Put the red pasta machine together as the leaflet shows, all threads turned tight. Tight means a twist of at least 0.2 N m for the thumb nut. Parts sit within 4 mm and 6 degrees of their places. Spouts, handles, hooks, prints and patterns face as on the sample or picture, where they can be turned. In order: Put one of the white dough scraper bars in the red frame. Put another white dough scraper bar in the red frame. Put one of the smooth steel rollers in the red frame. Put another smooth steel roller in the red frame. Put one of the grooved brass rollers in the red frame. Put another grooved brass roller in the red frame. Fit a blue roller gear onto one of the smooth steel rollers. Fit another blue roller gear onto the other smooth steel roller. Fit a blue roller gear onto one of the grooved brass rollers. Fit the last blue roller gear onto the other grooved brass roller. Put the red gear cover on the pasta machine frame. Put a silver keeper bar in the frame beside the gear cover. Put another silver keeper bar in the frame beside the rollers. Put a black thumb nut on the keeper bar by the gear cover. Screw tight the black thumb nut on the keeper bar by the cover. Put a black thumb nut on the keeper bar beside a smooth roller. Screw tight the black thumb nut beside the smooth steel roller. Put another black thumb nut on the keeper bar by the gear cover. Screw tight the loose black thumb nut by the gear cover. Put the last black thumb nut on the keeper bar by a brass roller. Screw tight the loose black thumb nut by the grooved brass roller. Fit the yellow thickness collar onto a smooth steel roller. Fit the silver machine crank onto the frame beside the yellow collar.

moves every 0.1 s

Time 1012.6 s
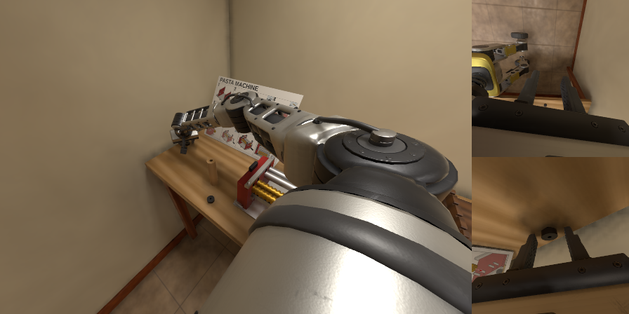C542 R438616406479582553407500464047e506543342 L403515233500600500433500574037e403489167 E448542

R501500500500500500460
R500500500500500500460
R500500500500500500490
R500499500500500500490
R500494500500500500490
R500488499
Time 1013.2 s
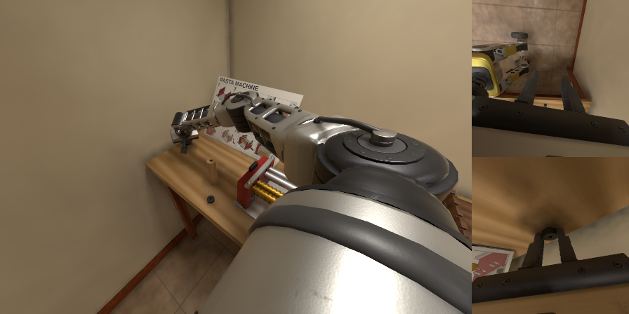C542 R438615406479582553407500464024e506543342 L403515233500600500433500574037e403489167 E448542

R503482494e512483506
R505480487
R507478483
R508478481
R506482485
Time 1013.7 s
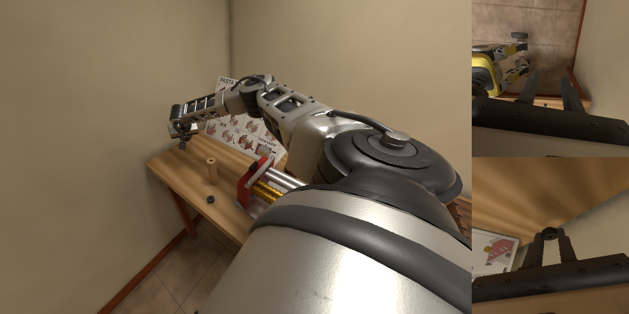C542 R441604400479582554407500464024e515534346 L403515233500600500433500574037e403489167 E448542

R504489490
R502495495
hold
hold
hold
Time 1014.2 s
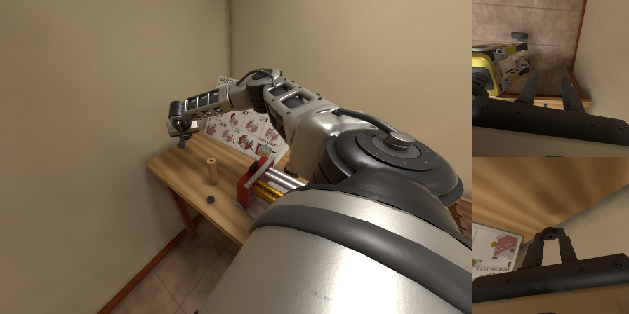C542 R442601397479582554407500464025e518532346 L403515233500600500433500574037e403489167 E448542

hold
R500497492499496499500
R500492482498490498500
R501485468497484497500
R501480457496478497500
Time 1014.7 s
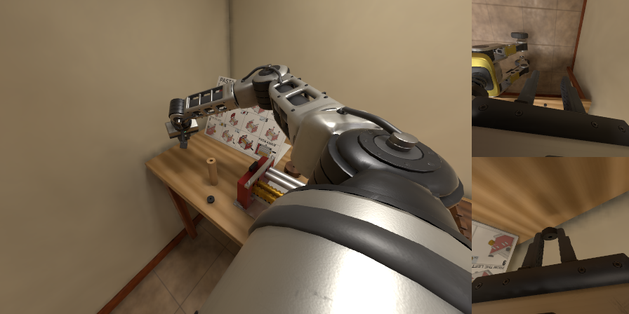C542 R442598389475584548413501452024e523529347 L403515233500600500433500574037e403489167 E448542

R501476449496473497500
R501475446496471497500
R501476447496472498500e523487499
R501479452497475499500
R500484465498481500500
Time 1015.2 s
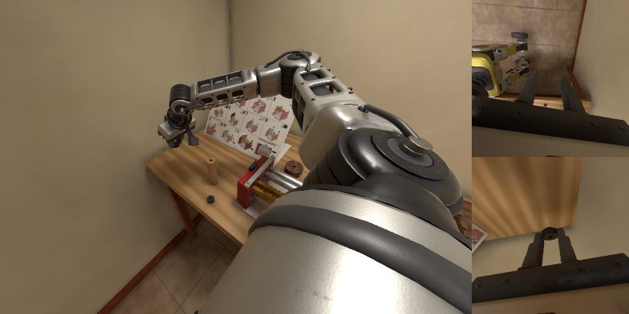C542 R443585362459587527446500416024e536523347 L403515233500600500433500574037e403489167 E448542

R500490478499488500500
R500495489
R500499496500498500500
hold
hold
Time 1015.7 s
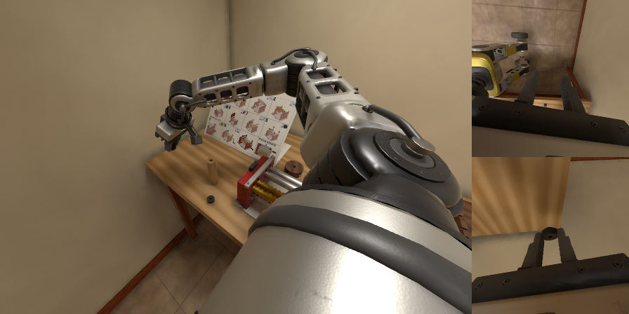C542 R443582356456587521456500410024e538522347 L403514233500600500433500574037e403489167 E448542

hold
B500500494
B500500484
B500500472
R501500501 B500500461
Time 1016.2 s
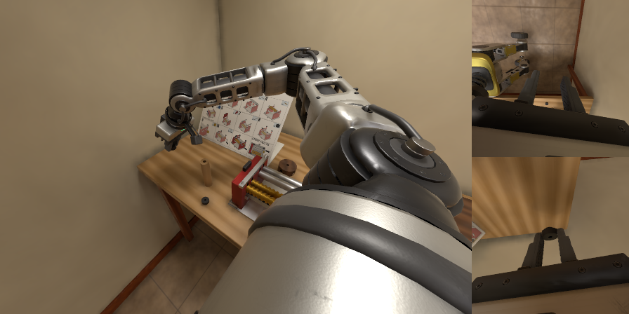C542 R443582356456587521456500410024e538522347 L403515233500600500433500574037e403489167 E448542

L500500501 B500500451
B500500442
R501500500 L501500501 B500500435
L501500501 B500500429
B500500425
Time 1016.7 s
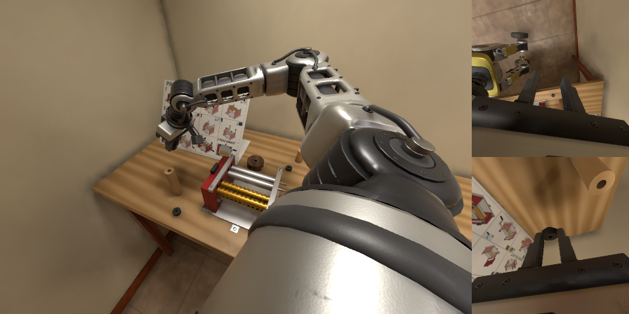C542 R443582356456587521456500410024e535522348 L403515234500600500433500574037e405488165 E448542

B500500422
R500500501 B500500421
B500500422
B500500426
R500500499500501500500 B500500431
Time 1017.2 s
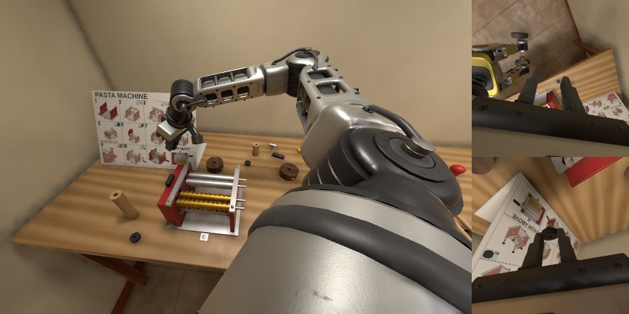C542 R443582357456587521456500410024e538522347 L403515234500600500433500574037e403488168 E448542

B500500436
B500500444
B500500453
R499500500 B500500463
L499500499 B500500474
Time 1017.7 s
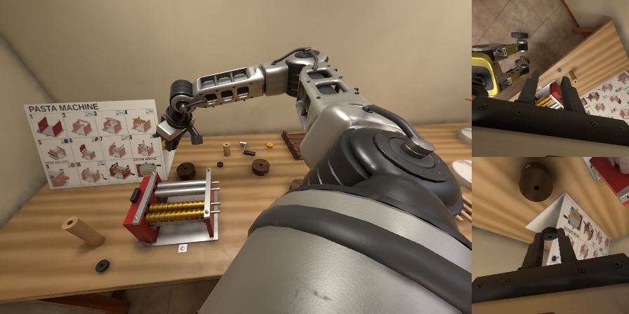C542 R443582356456587522455500411024e537522347 L403515234500600500433500574037e404488167 E448542

R499500499 B500500486
R498500499500499500500 L500500498
hold
hold
hold
R501500500
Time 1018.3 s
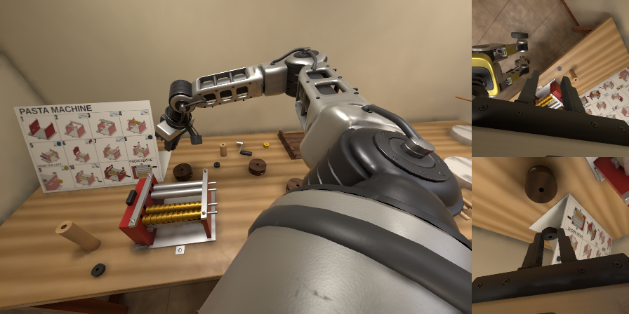C542 R443582356456587521456500410024e538522347 L403515233500600500433500574037e403489167 E448542

hold
hold
hold
R498496491500495500500
R495491481500490501500
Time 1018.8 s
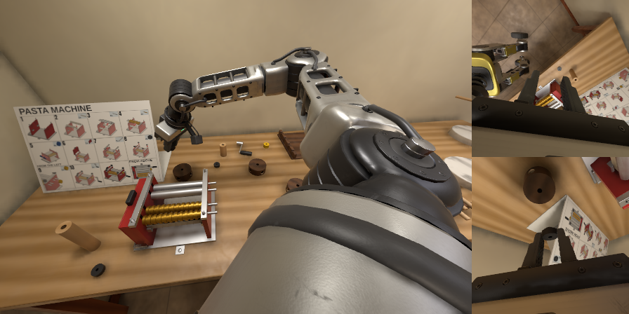C542 R442581354455587519460500408024e538522347 L403515233500600500433500574037e403489167 E448542

R490483467500483502500
R487478456500476503500
R486475450500473505500
R486476451501474506500
R489484461501479505500e495494500
